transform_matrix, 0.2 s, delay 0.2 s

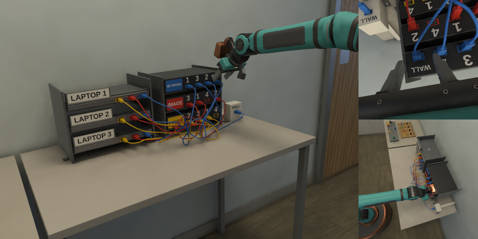R 839 97 240, 75 10 -65, -15 99 -1, 55. Camera -329 789 471, 88 -37 -30, -40 -92 -5
matrix: -0.645 -0.146 0.750 0.839 -0.103 0.989 0.104 0.097 -0.757 -0.010 -0.653 0.240; gripper: 0.055

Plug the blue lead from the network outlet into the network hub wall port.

matrix: -0.645 -0.147 0.750 0.747 -0.103 0.989 0.105 0.154 -0.758 -0.010 -0.653 0.302; gripper: 0.060
